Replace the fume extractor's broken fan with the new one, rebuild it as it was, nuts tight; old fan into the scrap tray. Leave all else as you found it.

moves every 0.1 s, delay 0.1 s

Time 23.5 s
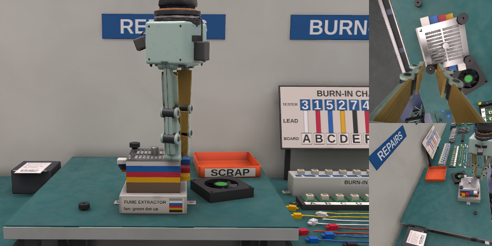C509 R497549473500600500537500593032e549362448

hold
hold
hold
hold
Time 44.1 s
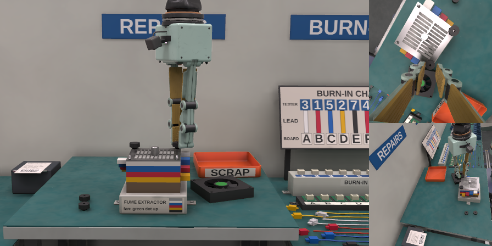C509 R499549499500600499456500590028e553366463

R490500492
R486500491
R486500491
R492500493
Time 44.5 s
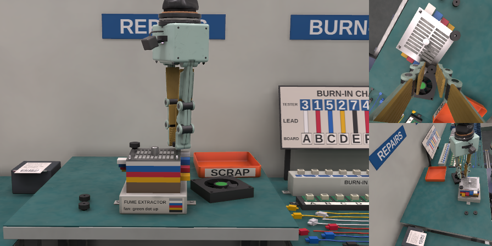C509 R496549496500600501456499590028e551366461

hold
hold
hold
hold
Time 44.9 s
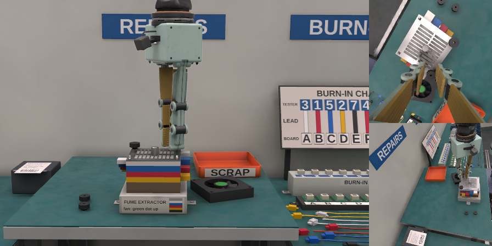C509 R494549495500600501456499590028e550366459

R499500503
R498500507
R503500509
R511500508
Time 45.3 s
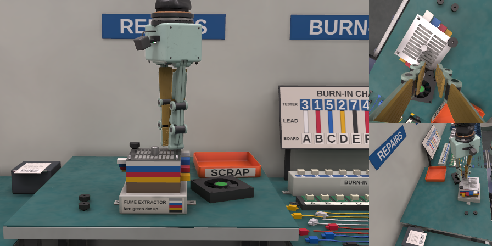C509 R493549496500600500456500590028e550367460

R514500509
R513500508
R509500501
R506500495
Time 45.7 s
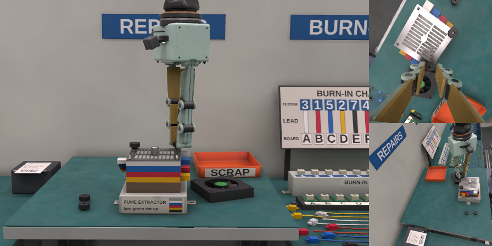C509 R499549498500600499456501590028e553366463

R498500492
R490500492
R486500492
R487500492
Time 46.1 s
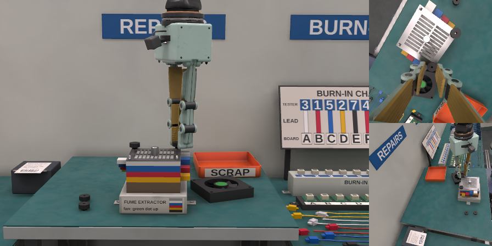C509 R498549497499600500456499590028e552365461

R491501499
R495500506
R502500509
R510500507
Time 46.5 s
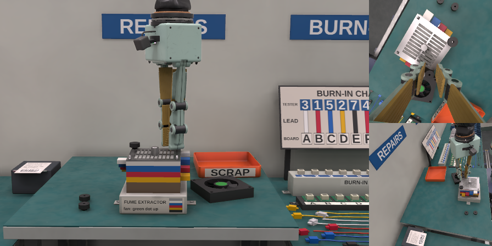C509 R494549496500600500456500590028e550367460

R513500508
R513499508
R510500501
R505500494
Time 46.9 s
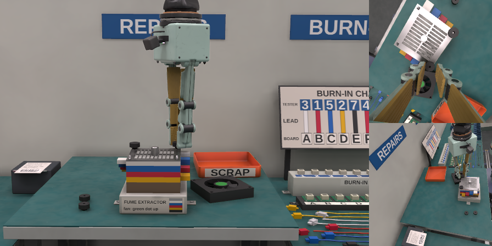C509 R499549499500600500456500590028e553366463

R497500491
R490500492
R487500491
R487500492
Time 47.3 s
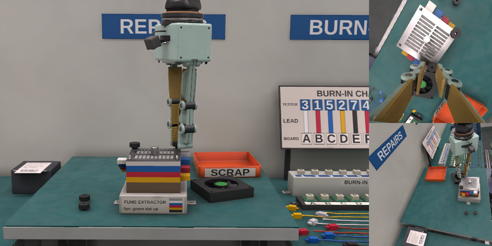C509 R498549497499600500456499590028e552365461

R490500499
R495500506
R503500509
R510500508
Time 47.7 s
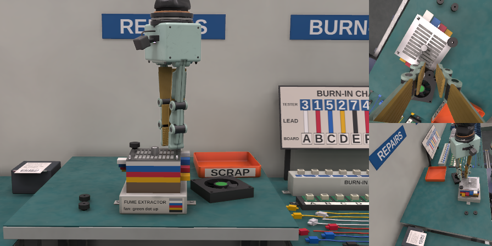C509 R494549496500600500456500590028e550367460

R513500509
R513500507
R510500501
R505500495
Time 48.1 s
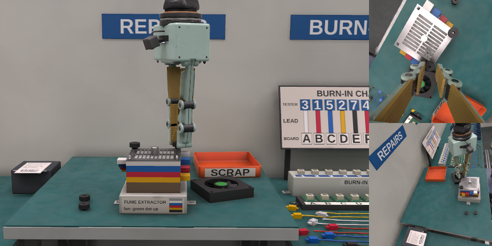C509 R499549499500600499456500590028e553366463

R498500492
R491500494
R491500497
R494500500
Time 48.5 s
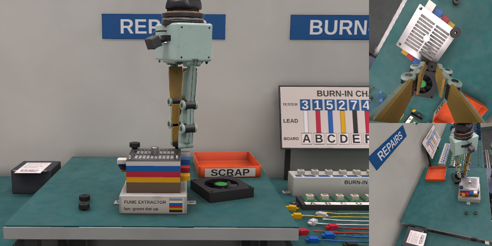C509 R498549497500600500456500590028e552365461

hold
hold
hold
R500500501500500500491
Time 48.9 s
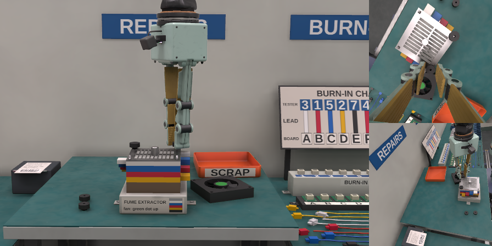C509 R497549497500600500456500590028e551366461

hold
R500500500
hold
hold
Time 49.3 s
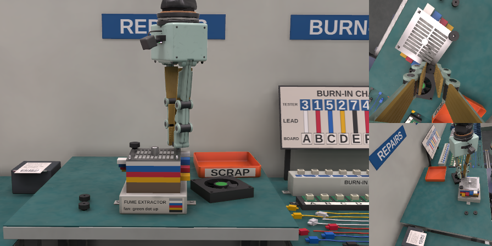C509 R497549497500600500456500590021e551366461

R500499500
R500498500
R500497500
R500497500
hold
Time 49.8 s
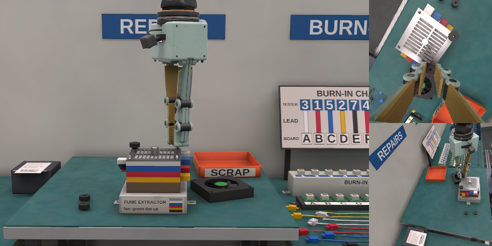C509 R497548497500600500456500590021e552366461

hold
R500500500
hold
R500498500
R499492500500501500500
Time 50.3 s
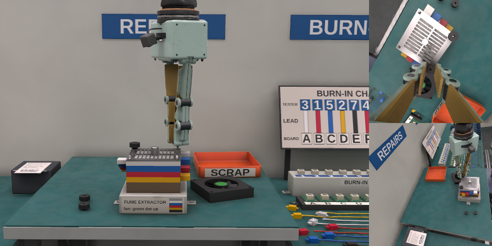C509 R497548497500600500456500590021e552365461

R495485502500503500500
R481485509500505500500
R465491517500507500500
R456498522500509500500
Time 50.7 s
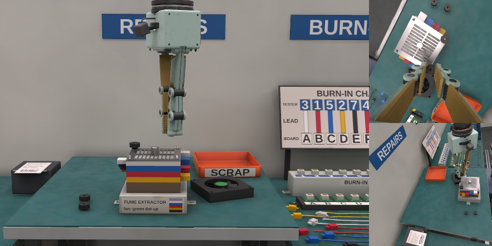C509 R491542499500600500461500592021e553364460

R453500523500510500500
R452500524500510501500
R452503523501509501500
R456512521501509502500
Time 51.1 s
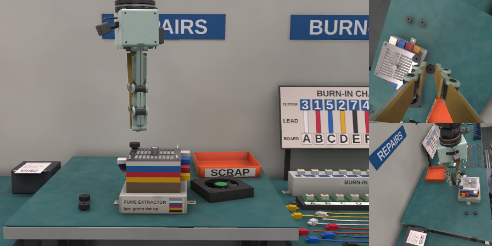C509 R471542509501600499474501597021e544374464

R462524518501510502500
R476538512501510502500
R488548505502509502500
R496553502502509502500
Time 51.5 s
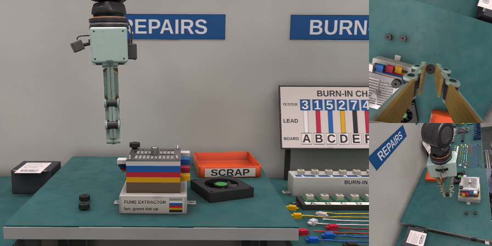C509 R458553515502600499488502599021e533390469

R499551500501509502500
R501541500501506502500
R501530499501503502500
R501518499
